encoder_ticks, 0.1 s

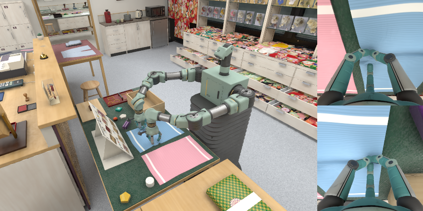R joints 90 33 -105 76 -113 90 -44, 584 -231 16, 0 0 -100, -50 -87 0, 2, tips 0 -2 147, 6 7 146, -14 8 147. L joints 81 -2 -88 56 -132 105 -35, 578 -49 17, 1 0 -100, 50 -87 0, 22, tips 0 6 147, 7 -5 148, -37 -21 147. Torso joints 305. Base. Camera 998 864 972, -39 -74 -55, -87 49 -4
3075,2423,850,2915,765,3073,1549,2,0,-2,147,6,7,146,-14,8,147,2973,2021,1044,2682,546,3237,1653,22,0,6,147,7,-5,148,-37,-21,147,305,0,0,2048

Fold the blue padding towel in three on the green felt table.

3073,2422,850,2913,764,3071,1548,0,0,11,139,-7,-4,137,2,-1,138,2970,2018,1043,2678,547,3234,1652,5,0,0,146,7,-4,147,-34,-19,147,305,0,0,2048
